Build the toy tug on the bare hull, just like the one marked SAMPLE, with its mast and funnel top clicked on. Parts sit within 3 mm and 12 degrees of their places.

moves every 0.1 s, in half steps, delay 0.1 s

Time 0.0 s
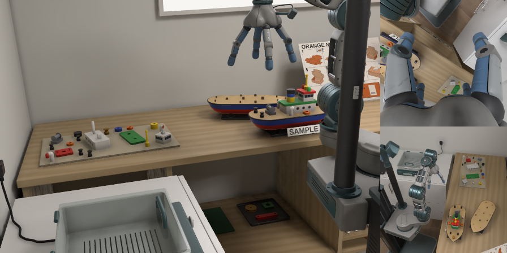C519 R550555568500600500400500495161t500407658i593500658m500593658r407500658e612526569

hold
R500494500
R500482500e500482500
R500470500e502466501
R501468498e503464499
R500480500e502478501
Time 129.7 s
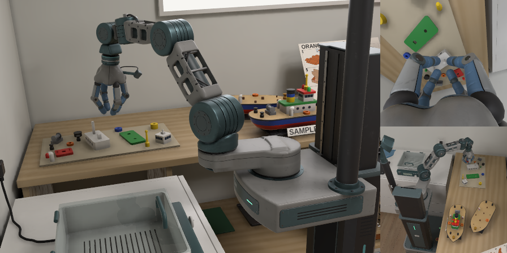C519 R421600604488599504420493441027t500477658i523500658m500523658r478500657e482535553

R390518439507460504500
R390522439507464504500
R393524441505470503500
R403528449504478502500
R415528455504486502500
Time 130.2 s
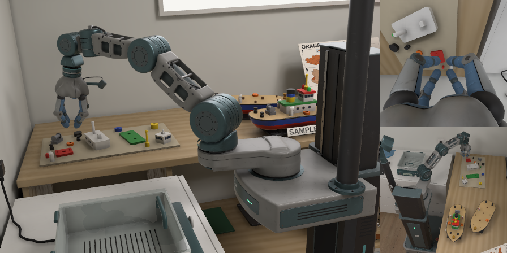C519 R392605587485599504446496416027t500477658i523500658m500523658r478500657e465547552

R436526467504492502500
R457522479501496503500
R478512490499498502500
hold
hold
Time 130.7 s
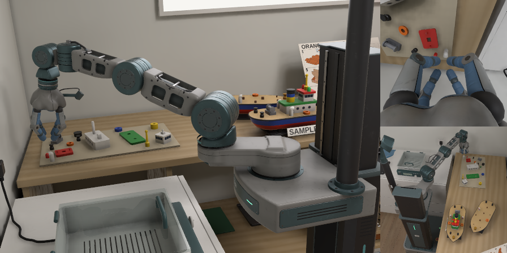C519 R377611579484599505454497411027t500477658i523500658m500523658r478500657e454561554

hold
hold
hold
hold
hold
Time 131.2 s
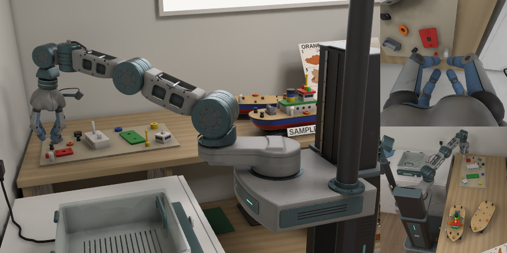C519 R377611579484599505454496411027t500477658i523500658m500523658r478500657e454561554

R500522500499500497500
R500544500499500493500
R498566499498498492500
R498574499498498495500
R501564503499500497500
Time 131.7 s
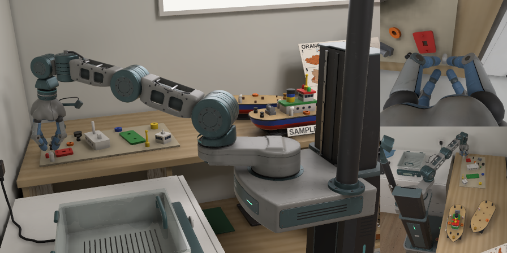C519 R377622579488599503454498411027t500477658i523500658m500523658r478500657e452566554

R498546499e495524488
R500524500e496518491
R500508500500500500500e499506497
Re501500498
hold
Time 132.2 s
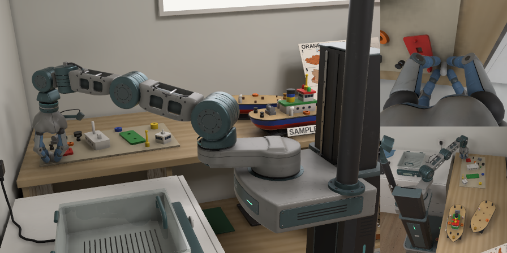C519 R377630579489599503454498411027t500477658i523500658m500523658r478500657e451571553

hold
R500500500
hold
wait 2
Rt500506500i495500500m500495500r505500500
hold
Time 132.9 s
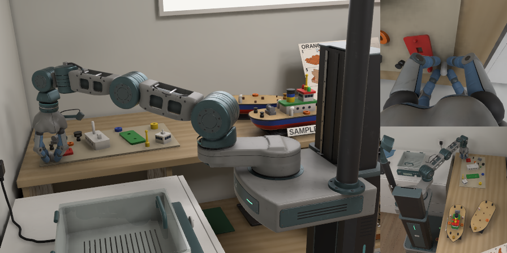C519 R377630579489599503454498411027t500477658i523500658m500523658r478500657e451571553

Rt500506500i494500500m500495500r505500500
Rt500506500i494500500m500495500r505500500
Rt500506500i494500500m500495500r505500500
Rt500506500i494500500m500495500r505500500
Rt500502498i497500498m500497498r503500498
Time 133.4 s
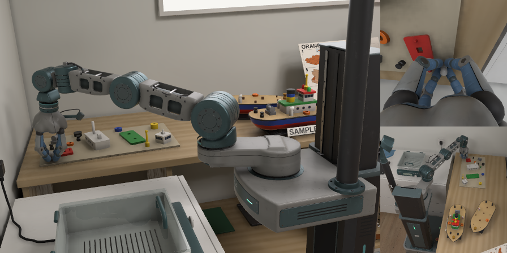C519 R377630579489599503454498411012t500486659i516500659m500517659r484500658e451571553

Rt500505496i492500495m500492495r507500495
Rt500508495i488500493m500487493r512500493
Ri487500493m500487493
hold
hold
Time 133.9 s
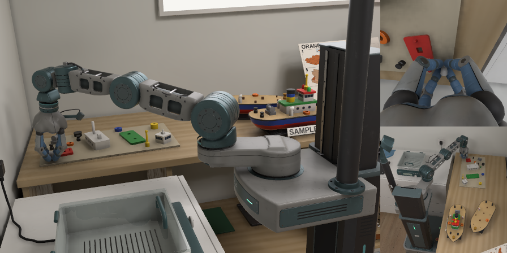C519 R377630579489599503454498411010t500486657i514500657m500516657r485500657e451571553

R507484504
R517468511500502500500
R538458526500508500500
R560458540498514499500
R580458553496530500500
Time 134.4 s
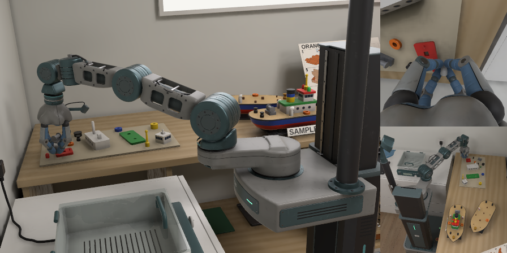C519 R382624583489599503451497413010t500486657i514500657m500515657r485500657e454565552

R592462565494548499500
R597468568492564498500
R595472564492572498500
R591476562492576498500
R584480558492578498500
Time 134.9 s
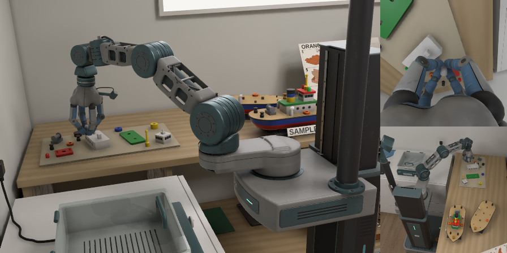C519 R407615600491600502414493450010t500486657i514500657m500515657r485500657e469549554

R581484556492578498500
R579486555492578498500
R577486554492576498500
R577486554494576499500
R577488554495576497500
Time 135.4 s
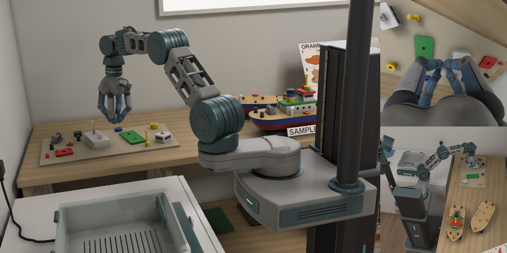C519 R428610615493600501402493520010t500486657i514500657m500515657r485500657e480542560

R581490556495578497500
R584490558495578497500
R588490560495576497500
R591490562495576497500
R596492567495574497500e534506542
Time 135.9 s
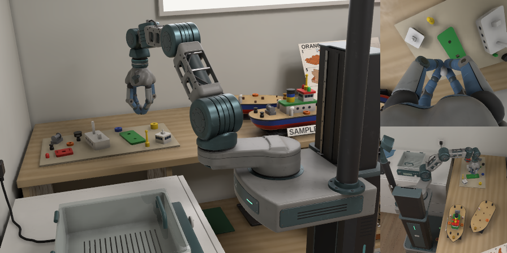C519 R454607632496600501446497584010t500486657i514500657m500515657r485500657e491538569

R600492571495570497500
R603494571497562496500
R604494571497554496500
R603494571497548496500
R603494573499546497500
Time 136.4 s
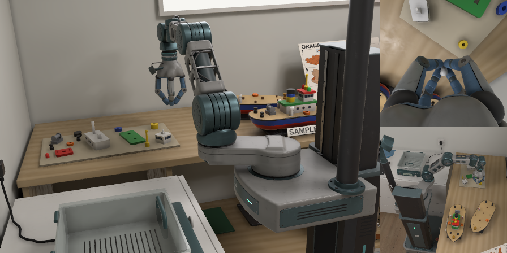C519 R479606649498600499495501600010t500486657i514500657m500515657r485500657e499539579

R603498571499544497500
R603498571500542496500
R603500571498542495500
R602500572500542496500
R603502571500540496500
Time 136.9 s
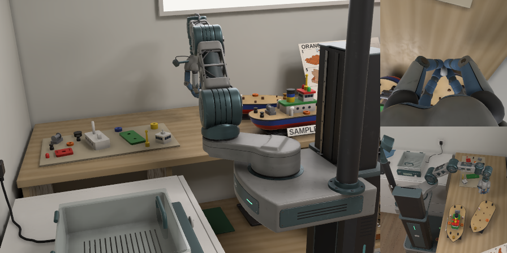C519 R506605668501600497536502593010t500486657i514500657m500515657r485500657e510543596

R595504564500536496500
R584504558502534496500
R570504548501530498500
R550502534501522498500
R536502527501518498500
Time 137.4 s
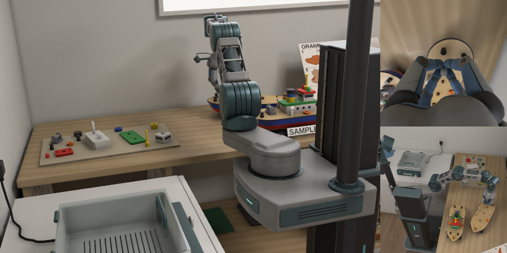C519 R529606683503600497563501577010t500486657i514500657m500515657r485500657e526544614

R529500523501516498500e551508524
R530502521502516501500e557502520
R527502517501516503500e551500507
R513500509501510503500e530500503
hold
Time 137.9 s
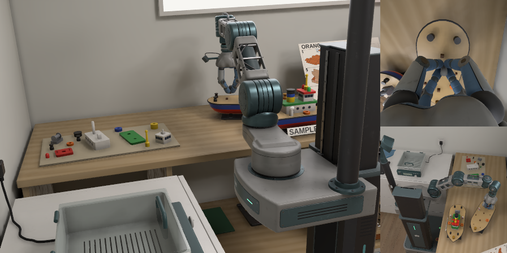C519 R537607688503600497575500567010t500486657i514500657m500515657r485500657e541544619

R498496504
hold
hold
hold
hold
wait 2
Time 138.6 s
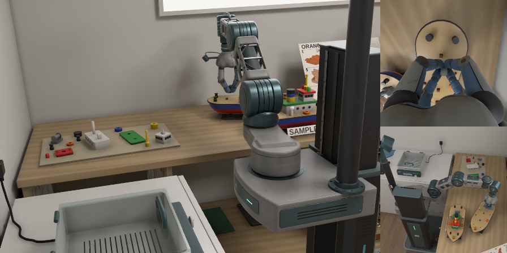C519 R537607689502600497574500567010t500486657i514500657m500515657r485500657e541544619

hold
R500498500
R502492501
hold
R503496499500502500500
R501500498
hold
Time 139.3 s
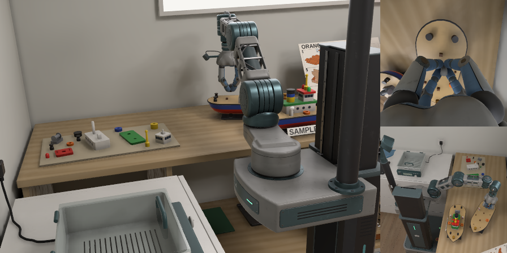C519 R537606689502600497575500566010t500486657i514500657m500515657r485500657e541544619

hold
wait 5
Re490502501
hold
Re491506504
hold
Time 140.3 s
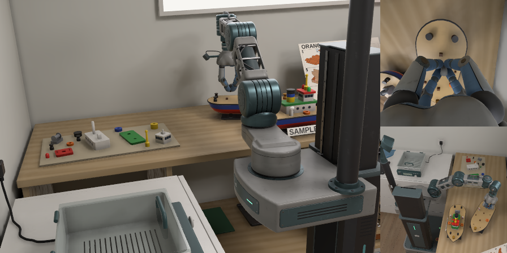C519 R537606689502600497575500566010t500486657i514500657m500515657r485500657e539545620

Re515502502
hold
Re512492495
Ri488501493r510501495e496492495
R497498501
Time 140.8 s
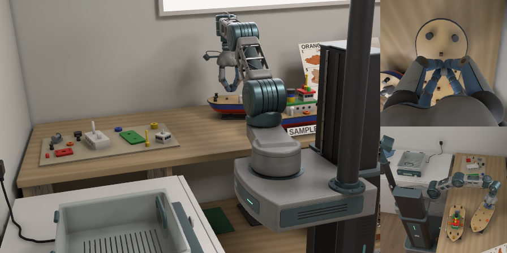C519 R537606689502600497575500566010t500486657i514500657m500515657r485500657e541545620

R499492502
R501484503501500503500e519496499
R497478510500500504500e555520512
R510476508498502499500e577550526
R539478520499508493500e554574543
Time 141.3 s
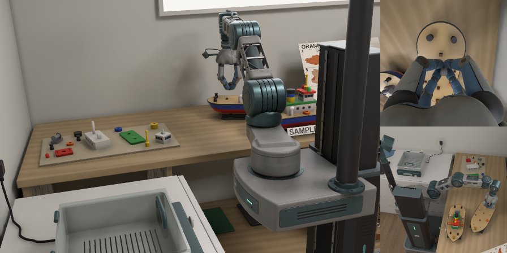C519 R536603689501600497575501566010t500486657i514500657m500515657r485500657e550548622

R558494536500512491500e507582550
R541526534501512494500e497560539
R537548527501510494500e502554526
R531548517e502540517
R511536509499502497500i488501494m499487493r510501495e497524510
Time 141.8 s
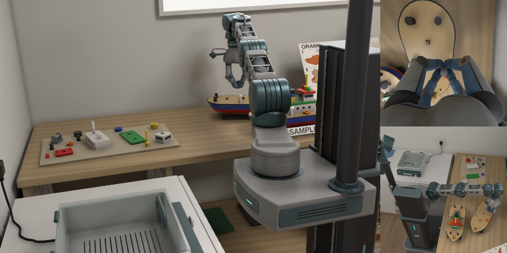C519 R549607697507600497581496559010t500486657i514500657m500515657r485500657e552564631

R501518503e496514503
R502504501500502500500e499506502
hold
hold
hold
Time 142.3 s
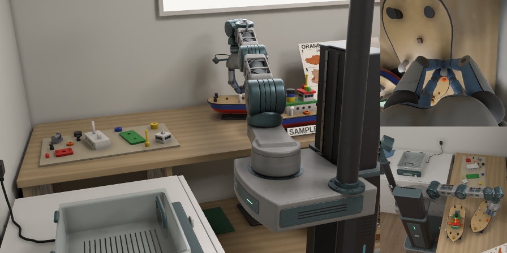C519 R549611698508600497581495558010t500486657i514500657m500515657r485500657e552566632

hold
hold
R500500500500498500500
R500502500501496503500
R500502500500496504500
R501500498500496504500i488501494m499487493r510501495
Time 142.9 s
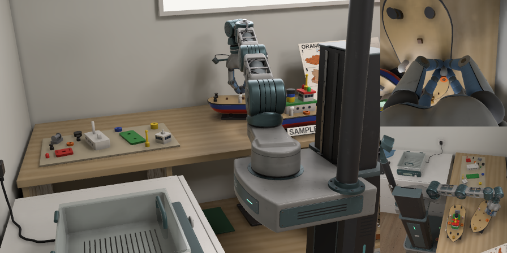C519 R549611698507600497580496560010t500486657i514500657m500515657r485500657e552564631

R500500500500498504500i488501494m499487493r510501495
R500500500500498504500i488501494m499487493r510501495
R500504500i488501494m499487493r510501495
R500506500i488501494m499487493r510501495
R500508500i488501494m499487493r510501495
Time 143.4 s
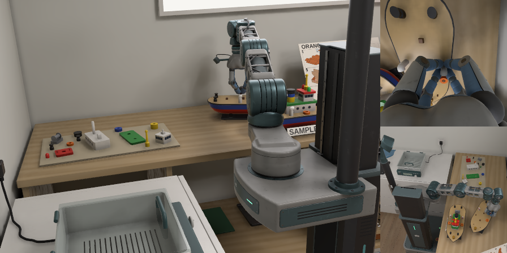C519 R549611697504600497579499561010t500486657i514500657m500515657r485500657e553561630

R500510500i488501494m499487493r510501495
R500512500i488501494m499487493r510501495
R502510501i488501494m499487493r510501495
Ri488501494m499487493r510501495
Ri488501494m499487493r510501495
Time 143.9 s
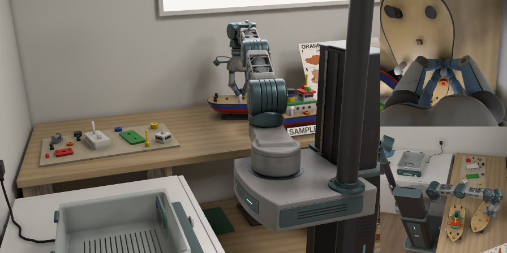C519 R549614698504600497579499561010t500486657i514500657m500515657r485500657e554562630

Ri488501494m499487493r510501495
Ri488501494m499487493r510501495
Rt500506497i491501495m499490495r508501496
Rt500502499i497500499m500497499r503500499
Rt500499500i501500500m500501500r499500500
Rt500497500i503500500m500503500r497500500
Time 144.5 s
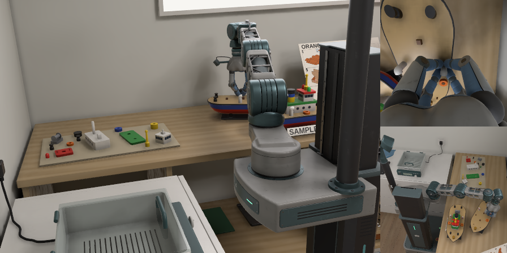C519 R549614698504600497579499561011t500486657i515500657m500516657r485500657e554561630

Rt500495500i505500500m500505500r495500500
Rt500492500i507500500m500507500r493500500
Rt500494500i507500500m500504500r496500500
R498500499t500497500i506500500
Ri503500500
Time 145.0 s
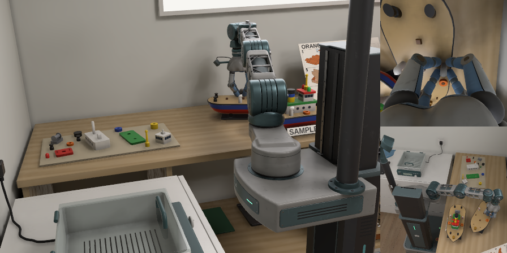C519 R549614698504600497579499561026t500478657i522500657m500522657r478500657e554562630

Ri501500501
Ri500500501
hold
Ri500500501
R500498500t500493500i507500500m500506500r493500500
R501488498t500485500i517500500m500514500r485500500
R500474500501500503500i518500500
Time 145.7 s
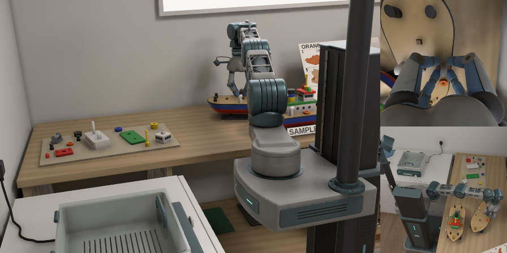C519 R549613698504600497579499561037t500471657i529500658m500527657r473500657e553561630

R500458500504500505500t500492500i509500500
R491448495506498506500i502500500m500504500
R452454480503494504500i498500500
R404468463497488501500
R377480455496484498500
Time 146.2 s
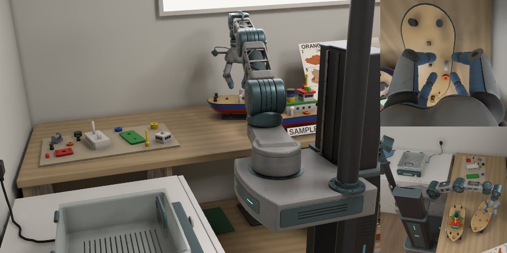C519 R539603694500600499576501565054t500464657i537500658m500536657r463500657e545549623

R377486450501484498500
R382490449504484500500
R380492448506484501500
R379494451508482502500e457468453
R381496450508480502500
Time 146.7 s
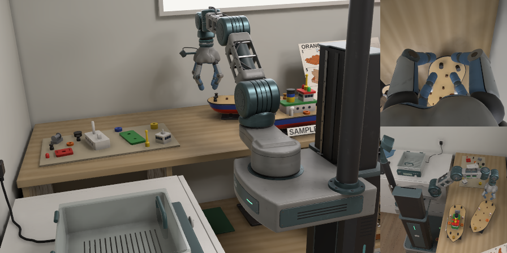C519 R506600680500600503565498576054t500464657i537500658m500536657r463500657e530537610

R384498449509478505500
R379500449510478506500
R381500450511478506500
R381500450511478506500
R381502450510480508500
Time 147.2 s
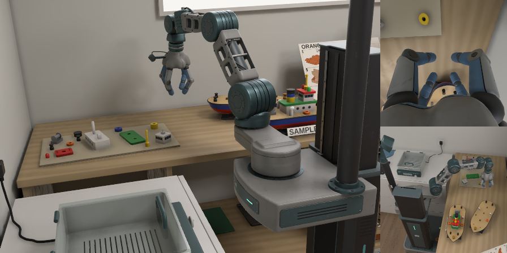C519 R474600667494599512549493587054t500464657i537500658m500536657r463500657e518533600

R381504450511484509500e460500473
R381504450510486510500
R383506451509488512500
R381508450511490513500
R381508450510492515500
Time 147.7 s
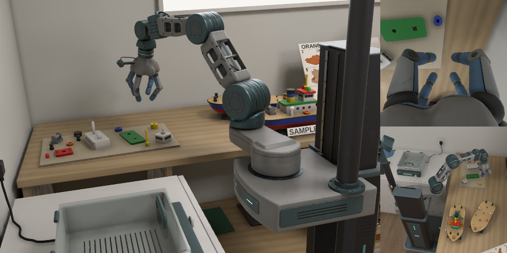C519 R445601655484597518539489591054t500463657i537500658m500536657r463500657e508533594

R382508449508494514500
R383510451507494516500
R381512450507494516500
R385512452507494516500
R383514451506494517500e443534482
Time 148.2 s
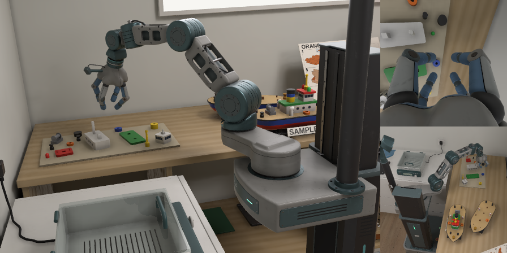C519 R413604642471593524535487593054t500463657i537500658m500536657r463500657e493537587

R382518453505494516500e442540481
R384522454505494516500e437546481
R386524455503494515500
R397526459498492512500
R413526468493490512500
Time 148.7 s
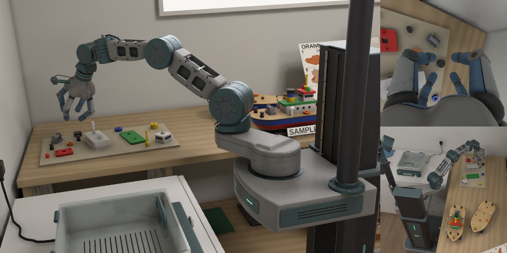C519 R381609629458587525532489594054t500463657i537500658m500536657r463500657e476549582

R433524477489490512500
R457520487485490510500
R479512497
hold
hold
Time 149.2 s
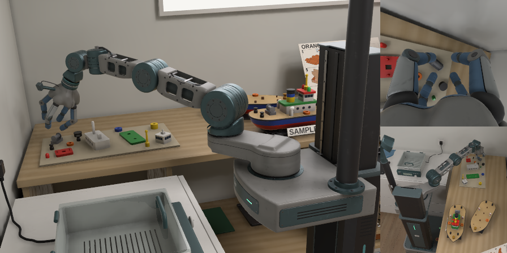C519 R368615624450586514525499597054t500463657i537500658m500536657r463500657e464567583

R503500504499500502500
hold
hold
hold
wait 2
R502498501
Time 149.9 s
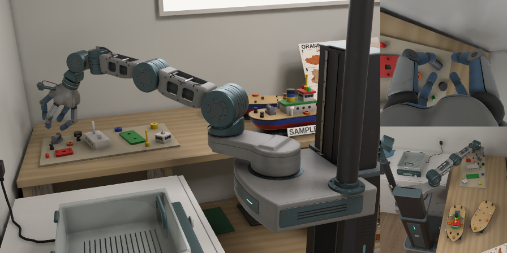C519 R368615624450585513525500597054t500463657i537500658m500536657r463500657e465567584

hold
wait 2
Rt500502500i493500500m500498500
Ri494500501
Ri486500495
Ri486500495
